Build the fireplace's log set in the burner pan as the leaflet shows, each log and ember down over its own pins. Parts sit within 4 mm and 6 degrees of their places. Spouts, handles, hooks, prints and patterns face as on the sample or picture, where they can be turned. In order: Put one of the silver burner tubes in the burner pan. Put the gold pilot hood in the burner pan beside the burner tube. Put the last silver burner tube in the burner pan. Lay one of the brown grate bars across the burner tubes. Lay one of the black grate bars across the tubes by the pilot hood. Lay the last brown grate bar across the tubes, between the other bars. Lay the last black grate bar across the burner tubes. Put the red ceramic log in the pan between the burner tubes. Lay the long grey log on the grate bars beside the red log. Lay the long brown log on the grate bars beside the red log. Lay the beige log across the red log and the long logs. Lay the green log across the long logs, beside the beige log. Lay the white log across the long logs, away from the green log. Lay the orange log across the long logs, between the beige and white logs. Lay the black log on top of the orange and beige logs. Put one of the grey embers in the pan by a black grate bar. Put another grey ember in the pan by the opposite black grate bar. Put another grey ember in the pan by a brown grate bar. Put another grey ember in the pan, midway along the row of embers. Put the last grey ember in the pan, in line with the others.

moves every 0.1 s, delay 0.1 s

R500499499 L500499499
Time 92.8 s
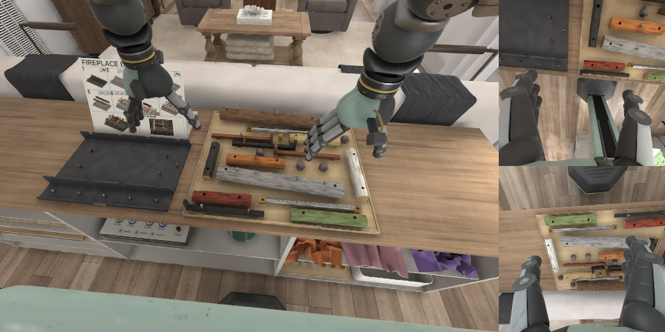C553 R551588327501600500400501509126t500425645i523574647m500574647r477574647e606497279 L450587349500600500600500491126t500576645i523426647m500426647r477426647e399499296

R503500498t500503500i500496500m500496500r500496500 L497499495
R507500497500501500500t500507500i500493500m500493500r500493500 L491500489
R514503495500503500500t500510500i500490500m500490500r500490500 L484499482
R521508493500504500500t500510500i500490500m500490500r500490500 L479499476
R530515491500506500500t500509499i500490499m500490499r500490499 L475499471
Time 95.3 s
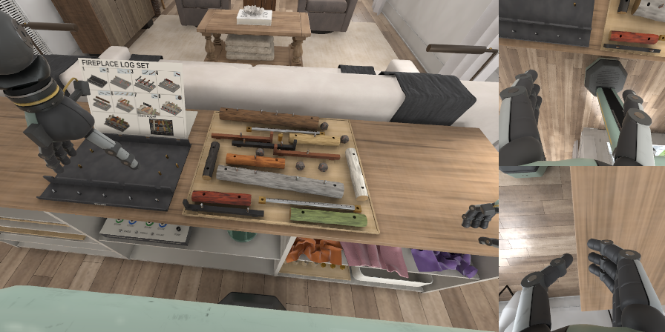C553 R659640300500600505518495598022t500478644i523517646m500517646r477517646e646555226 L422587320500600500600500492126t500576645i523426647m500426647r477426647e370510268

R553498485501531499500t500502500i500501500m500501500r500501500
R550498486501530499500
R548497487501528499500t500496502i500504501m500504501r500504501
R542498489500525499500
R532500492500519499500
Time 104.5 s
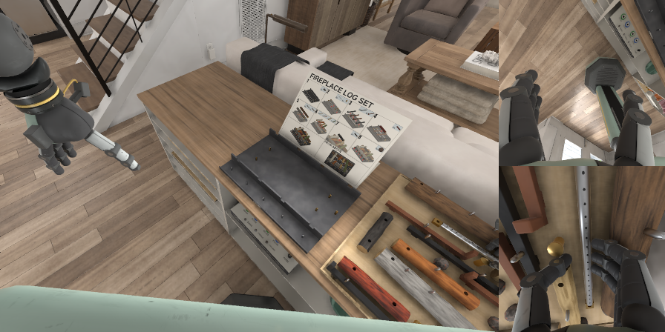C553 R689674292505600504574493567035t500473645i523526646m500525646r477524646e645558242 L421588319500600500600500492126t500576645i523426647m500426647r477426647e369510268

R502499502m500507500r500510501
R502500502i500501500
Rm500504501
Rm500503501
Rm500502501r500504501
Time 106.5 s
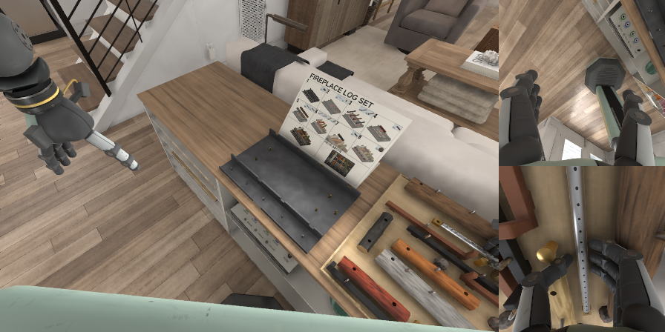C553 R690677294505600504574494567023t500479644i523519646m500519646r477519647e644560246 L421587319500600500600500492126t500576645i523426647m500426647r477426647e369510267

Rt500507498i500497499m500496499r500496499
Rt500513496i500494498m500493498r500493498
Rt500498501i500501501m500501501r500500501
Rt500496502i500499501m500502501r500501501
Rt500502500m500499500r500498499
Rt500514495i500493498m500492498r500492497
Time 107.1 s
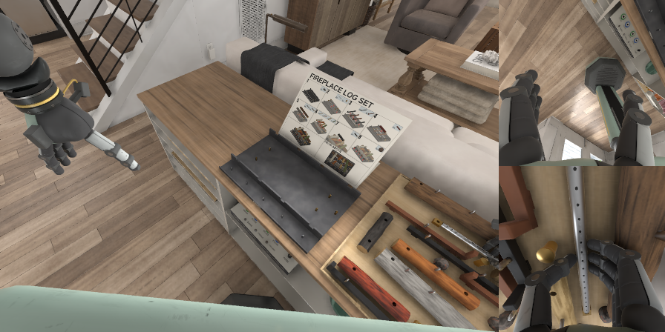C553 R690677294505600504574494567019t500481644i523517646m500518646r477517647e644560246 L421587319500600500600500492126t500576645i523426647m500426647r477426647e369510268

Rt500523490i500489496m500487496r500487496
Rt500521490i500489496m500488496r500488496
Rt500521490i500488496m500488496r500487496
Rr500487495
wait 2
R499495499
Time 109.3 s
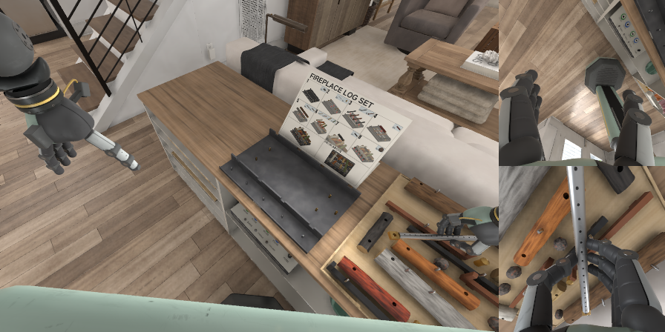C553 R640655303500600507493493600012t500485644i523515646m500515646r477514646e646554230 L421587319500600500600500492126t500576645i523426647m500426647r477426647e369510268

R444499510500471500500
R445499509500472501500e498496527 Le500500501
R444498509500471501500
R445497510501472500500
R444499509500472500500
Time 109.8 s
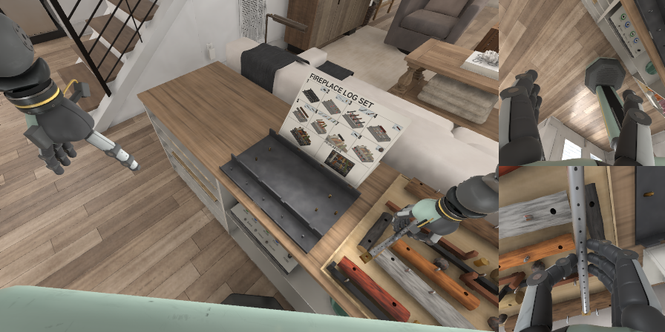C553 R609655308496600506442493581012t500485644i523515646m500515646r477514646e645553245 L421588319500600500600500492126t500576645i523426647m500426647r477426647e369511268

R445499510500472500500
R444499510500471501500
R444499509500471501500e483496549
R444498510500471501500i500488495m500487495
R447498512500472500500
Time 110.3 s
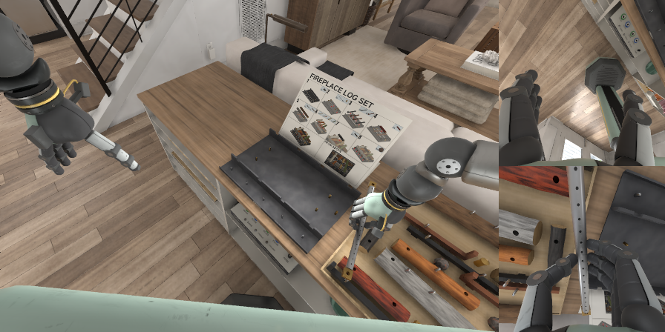C553 R577655315493600502407493535012t500485644i523515646m500515646r477514646e636551270 L421588319500600500600500492126t500576645i523426647m500426647r477426647e369511267

R449499516500472500500
R452499521500472500500e465499548
R458498529501474501500e464496542
R463498536501475501500e460495539
R468500541500475500500
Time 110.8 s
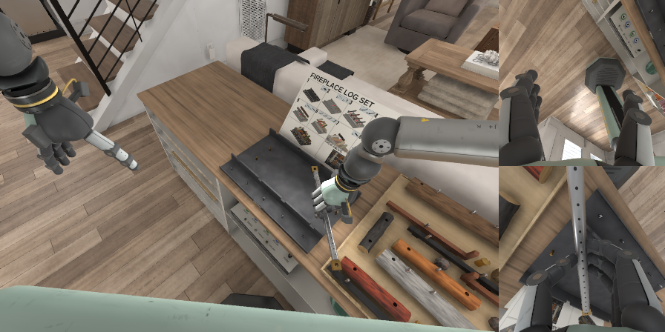C553 R555654328493600499401493490012t500485644i523515646m500515646r477514646e617549295 L421587319500600500600500492126t500576645i523426647m500426647r477426647e370510267

R472502545500476500500
R473505548501476501500
R474507546501477501500
R476510543501479500500
R479513540501481500500e449506521
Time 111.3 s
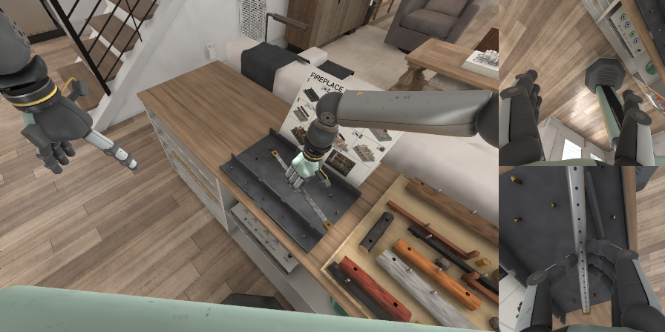C553 R539659355494600495417492445012t500485644i523515646m500515646r477514646e593551311 L421587319500600500600500492126t500576645i523426647m500426647r477426647e370510267

R484517532501484500500
R488518523501488500500
R494518514501493500500
R498514507501497500500
R501509502
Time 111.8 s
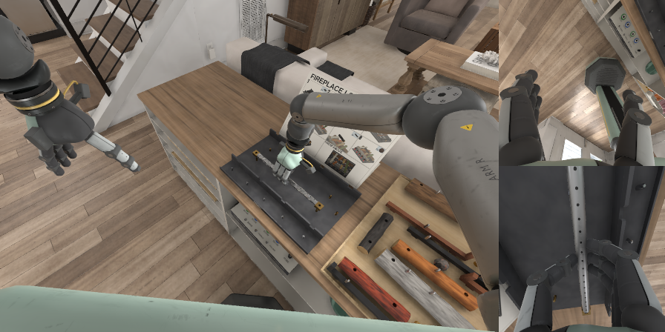C553 R534669365494600494426492433012t500485644i523515646m500515646r477514646e576558315 L422588319500600500600500492126t500576645i523426647m500426647r477426647e370511267

R501506499
hold
hold
hold
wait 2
R502499498
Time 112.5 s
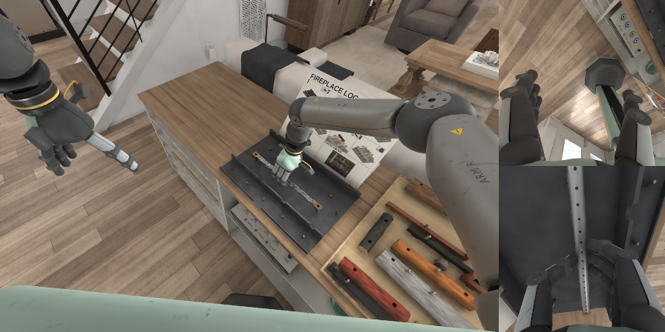C553 R534671365494600495426492433012t500485644i523515646m500515646r477514646e575559316 L422588319500600500600500492126t500576645i523426647m500426647r477426647e370511267

hold
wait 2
R502499499
R502500499499500500500
R502501499499500501500
R502503500499500502500
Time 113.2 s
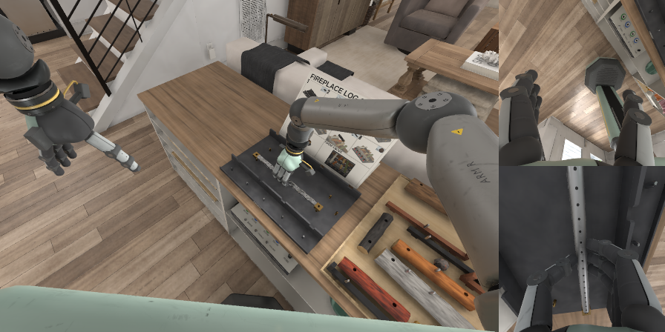C553 R535671365494600494426491433012t500485644i523515646m500515646r477514646e575560315 L422588319500600500600500492126t500576645i523426647m500426647r477426647e370511267

R503504500499500502500
R502505499499500501500
R501506499
R501507499
R501508499
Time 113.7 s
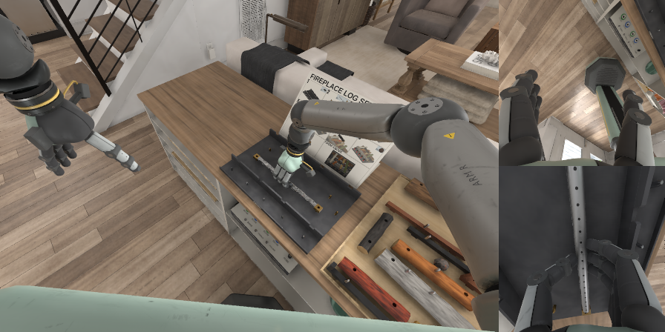C553 R535675365492599492427489433012t500485644i523515646m500515646r477514646e574563315 L422588319500600500600500492126t500576645i523426647m500426647r477426647e370511267

R501508499
R501506498
R501503499
R501500499500500500500
hold
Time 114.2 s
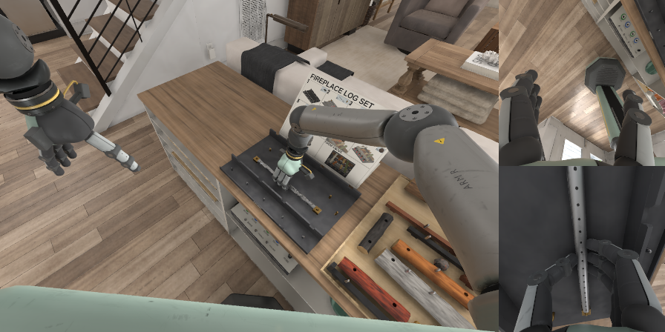C553 R535678365492599492427489433012t500485644i523515646m500515646r477514646e572565315 L422588319500600500600500492126t500576645i523426647m500426647r477426647e370511267

hold
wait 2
R501500499t500511496i500494498m500493498r500493498
Rt500500499i500499500m500499500r500499500
R501500498t500499500i500501500m500501500r500501500
hold
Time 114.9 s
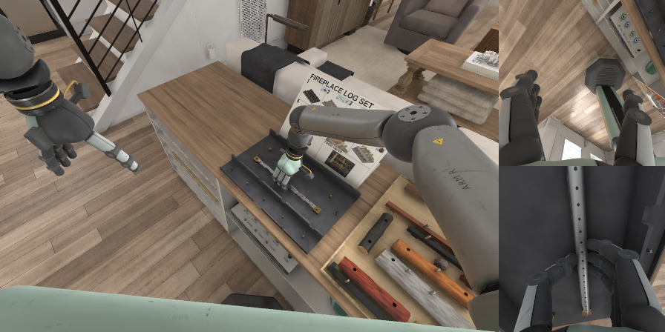C553 R535678365492599492427489433014t500484644i523516646m500515647r477515647e572565315 L422588319500600500600500492126t500576645i523426647m500426647r477426647e370511267

Rt500499500i500501500m500501500r500501500
Ri500501500m500501500r500501500
Rt500496500i500504500m500504500r500504500
Rt500495500
hold
Rt500496501
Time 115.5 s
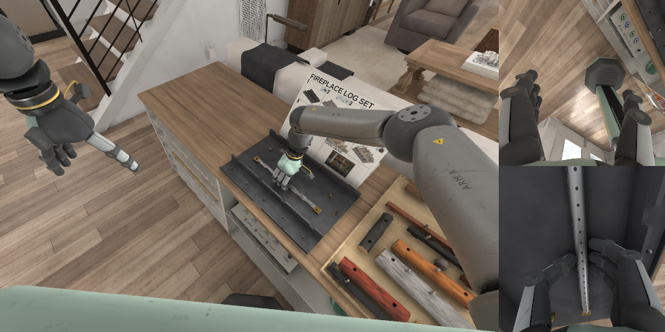C553 R535678365492599492427489433021t500481643i523520646m500520647r477520647e572565315 L422588319500600500600500492126t500576645i523426647m500426647r477426647e370511267

R501497499t500496501
R501492499
R502485499500501500500t500498501
R505477497500502500500m500501500r500501500
R512474492500506501500i500501500
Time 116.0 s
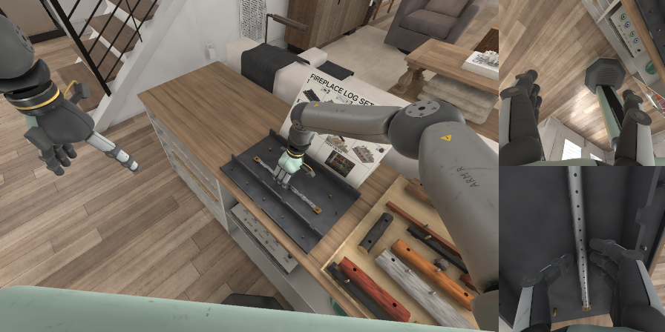C553 R537671364492599492425489435026t500477644i523521646m500521647r477520647e576561315 L422588319500600500600500492126t500576645i523426647m500426647r477426647e370511267

R522476487500512500500r500501500
R534482482500519500500
R543490477500524500500e551493482
R548496474500527499500e551495476
R550497473500528499500
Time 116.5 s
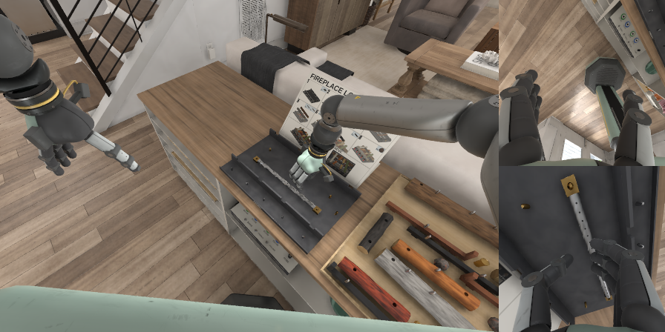C553 R555664355491600496407490466026t500477645i523521647m500521647r477521647e601555306 L422587319500600500600500492126t500576645i523426647m500426647r477426647e369511267

R549497473500528499500
R550498472500529499500
R550498472500529499500
R551497473500529499500
R549497473500528499500e531497464
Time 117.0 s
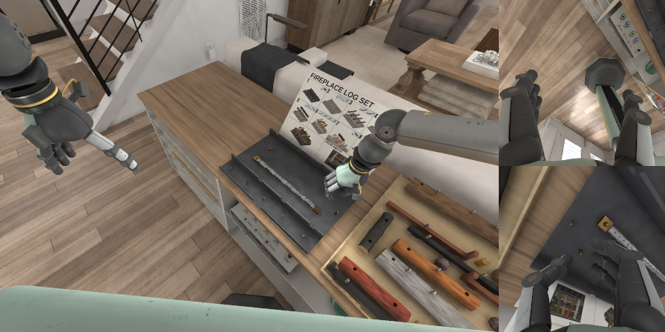C553 R582663341492600501402492519026t500477645i523521647m500521647r477521647e625556287 L421587319500600500600500492126t500576645i523426647m500426647r477426647e369511267

R550497472499528499500
R550496473499529499500
R549496473499529499500
R549496473499529499500
R549496473499528499500
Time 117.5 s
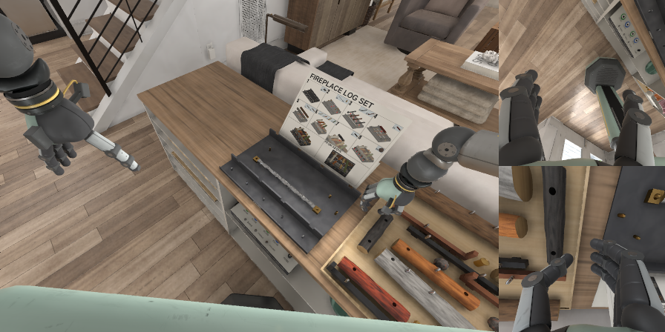C553 R608662327495600504426494567026t500477645i523521647m500521647r477521647e639555265 L421588319500600500600500492126t500576645i523426647m500426647r477426647e369511267

R550496473499528499500
R549496473499528499500
R549496473499529499500
R549496473499529499500
R549495473499528500500
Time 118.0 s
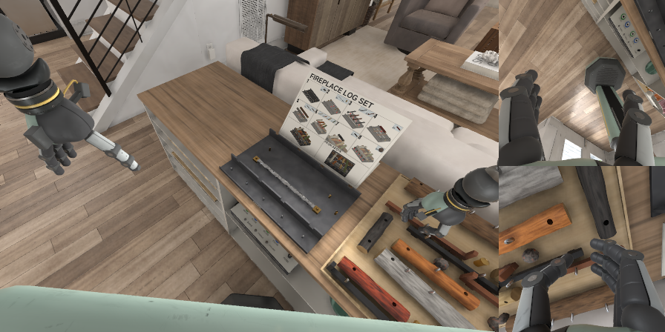C553 R638660311499600503476497597026t500477645i523521647m500521647r477521647e645555245 L421588319500600500600500492126t500576645i523426647m500426647r477426647e369511268

R550495474499528500500
R549496474499529499500
R549496473498529499500
R549496473498528500500
R547498474499527500500
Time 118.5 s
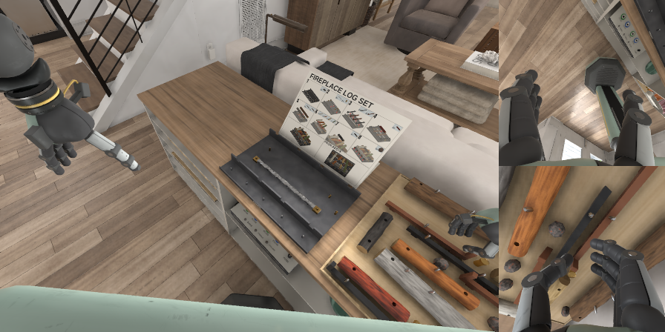C553 R665658297500600500529500596026t500477645i523521647m500521647r477521647e646554233 L421588319500600500600500492126t500576645i523426647m500426647r477426647e369511268

R541501478499524500500
R533504482499519500500
R522506488500513500500
R511506493500507499500
R503503497500503499500
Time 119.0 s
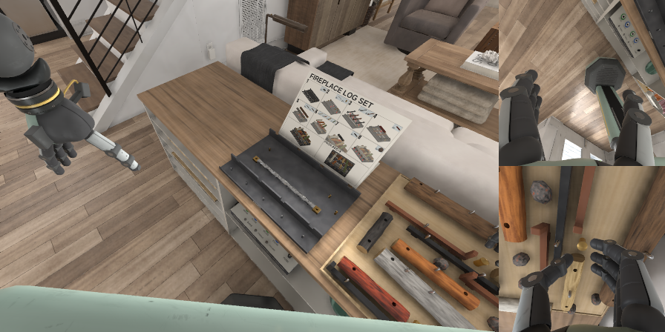C553 R678661290500600500553501585026t500477645i523521647m500521647r477521647e646555233 L421588319500600500600500492126t500576645i523426647m500426647r477426647e369511268

hold
R499499499
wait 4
R497499500
hold
hold
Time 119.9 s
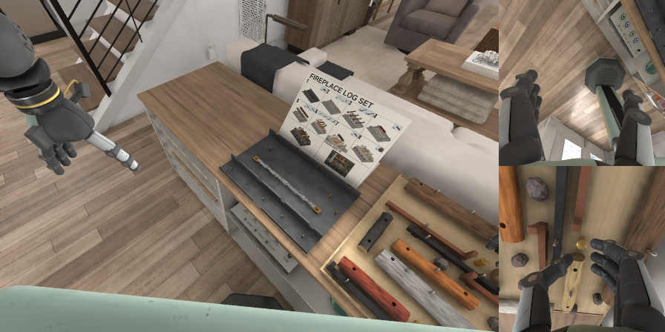C553 R678661290500600500554500584026t500477645i523521647m500521647r477521647e646555233 L421588319500600500600500492126t500576645i523426647m500426647r477426647e369511268

hold
R499503499
R499510499
R500519499
R500524499
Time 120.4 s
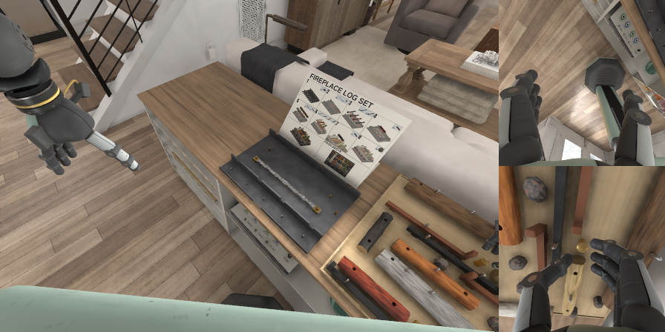C553 R678666290500600499554501584026t500477645i523521647m500521647r477521647e646556235 L421588319500600500600500492126t500576645i523426647m500426647r477426647e369511268

R499523499
R499519499
R499512499
R499506499
R500502499
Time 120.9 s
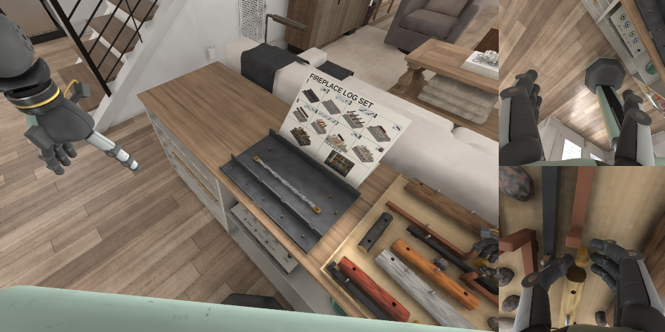C553 R678676290500600499554501584026t500477645i523521647m500521647r477521647e645559239 L421588319500600500600500492126t500576645i523426647m500426647r477426647e369511268

hold
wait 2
Rt500503500i500497500m500496500r500496500
Rt500506500i500493500m500493500r500493500
Rt500509500i500490500m500495500r500495500
Rt500504500i500495500m500495500r500495500
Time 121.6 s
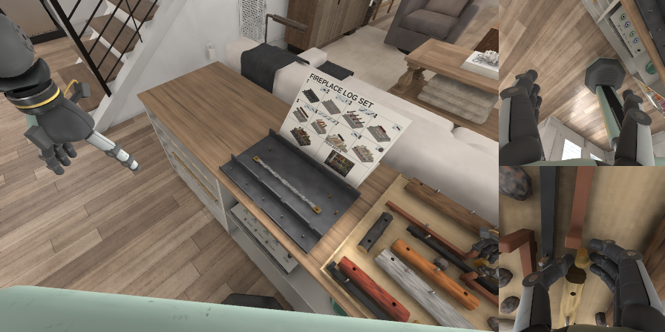C553 R678676290500600500554500584017t500482645i523516647m500516647r477516647e645559239 L421588319500600500600500492126t500576645i523426647m500426647r477426647e369511268

Ri500495500m500495500r500495500
Rt500502499i500500499m500497499r500498499
Rt500506498i500499499m500496498r500498499
Rt500509496i500498498m500495497r500498498
Rt500508497i500498499m500495498
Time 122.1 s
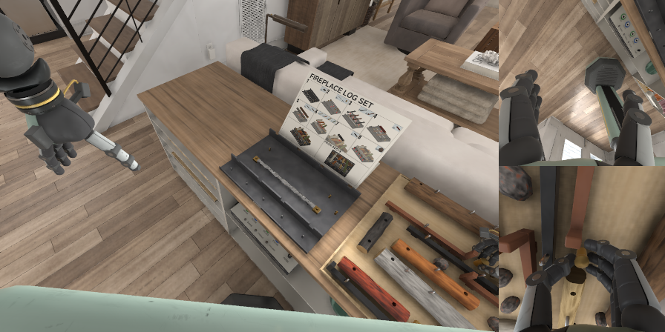C553 R678676290500600500554500584014t500484644i523512646m500516647r477512646e645559239 L421588319500600500600500492126t500576645i523426647m500426647r477426647e369511268

Rt500507497i500497499m500493497r500497499
Rt500506498i500498500m500491497
hold
hold
R499495499
R499491499
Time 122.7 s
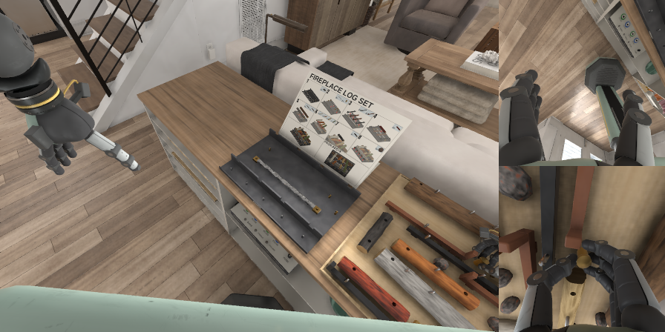C553 R678675290500600499554500584013t500486644i523509645m500517647r477509645e645559239 L421588319500600500600500492126t500576645i523426647m500426647r477426647e369511268

R499484499
R499478499500499500500
R497471500500498500500
R494467501500497500500
R487469504500492500500
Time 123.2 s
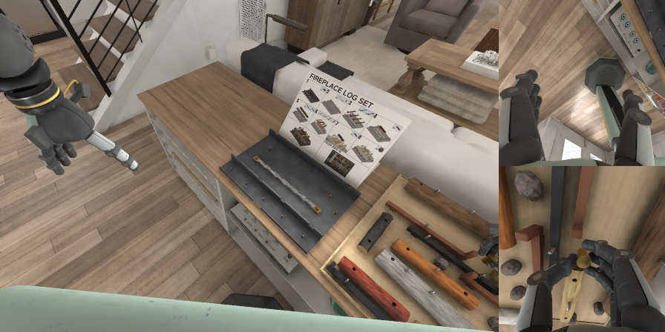C553 R677663290500600500552500586013t500486644i523509645m500517647r477509645e646555233 L421588319500600500600500492126t500576645i523426647m500426647r477426647e369511268

R479472508500486500500
R470479512501481500500
R462487515501476500500
R456495517501471500500
R451499520501467501500
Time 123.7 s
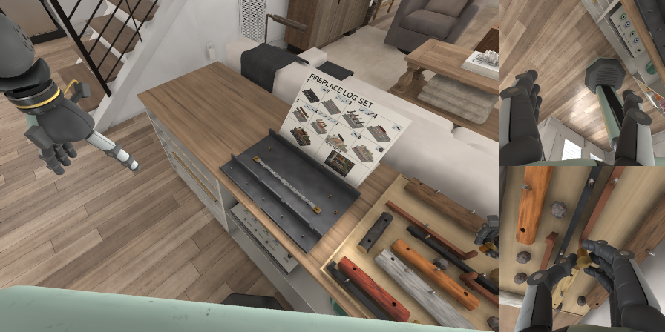C553 R663654297500600501521499598013t500486644i523509645m500517647r477509645e646554230 L421588319500600500600500492126t500576645i523426647m500426647r477426647e369511268

R449502520501466501500t500504499r500501500
R448503521501466501500t500501500i500502501m500492498r500502501
R449503521501466501500t500500501m500493498r500503501
R449504520501467501500e498502527
R448505520501466502500t500502499m500494498e496502531
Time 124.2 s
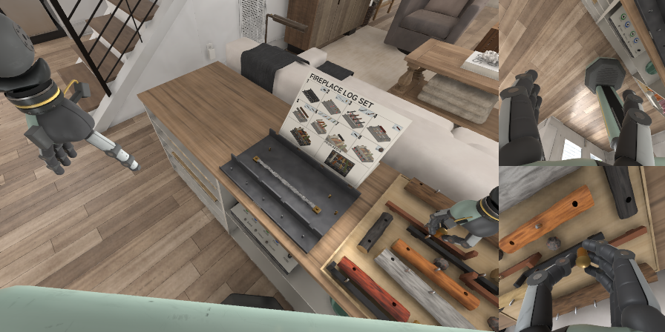C553 R632656309497600502452497588014t500483645i523511646m500515647r477511645e645556241 L421588319500600500600500492126t500576645i523426647m500426647r477426647e369511268

R450504521501466502500t500504498r500500501e494503535
R449504521501466502500r500499500e492504536
R448504521501466502500e489503541
R449505521500466501500t500504499
R449506521500466501500
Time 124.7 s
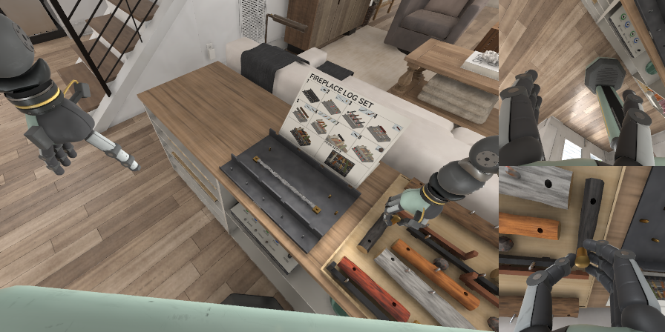C553 R608659320493600500412494547014t500484644i523511646m500515647r477511646e640557262 L421588319500600500600500492126t500576645i523426647m500426647r477426647e369511267

R451508520500468502500
R453510518500469502500
R461511516500474501500
R467513513500478501500
R477512509500484501500
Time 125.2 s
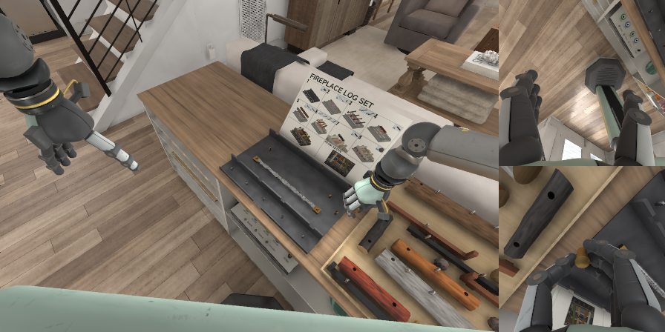C553 R582665330492600494401492489014t500484645i523511646m500515647r477511646e629561282 L421588319500600500600500492126t500576645i523426647m500426647r477426647e369511267

R485510505501490501500
R492507502501495500500
R498505500
hold
hold
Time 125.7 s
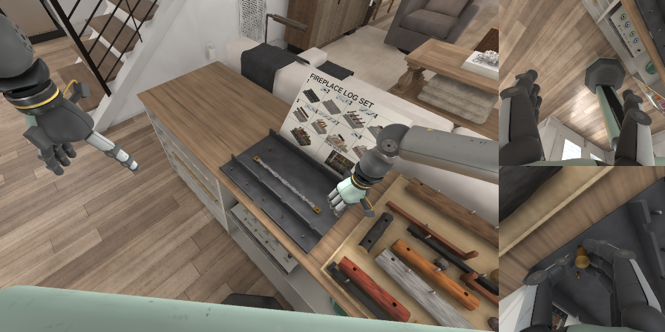C553 R578669332493600494403491479014t500484645i523511646m500515647r477511646e625563286 L421588319500600500600500492126t500576645i523426647m500426647r477426647e369511267

hold
hold
hold
R501500499
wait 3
R500499499501500499500
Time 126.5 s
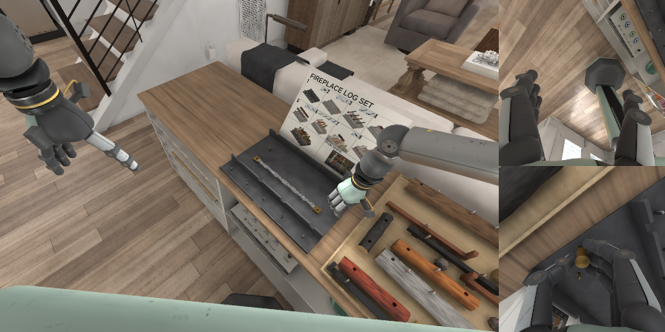C553 R578670332493600494403492479014t500484645i523511646m500515647r477511646e625563286 L421588319500600500600500492126t500576645i523426647m500426647r477426647e369511267

R500500500502500498500
R500501500503500497500e498498503
R499502500504500497500
R499503501504500497500
R500505501503500497500
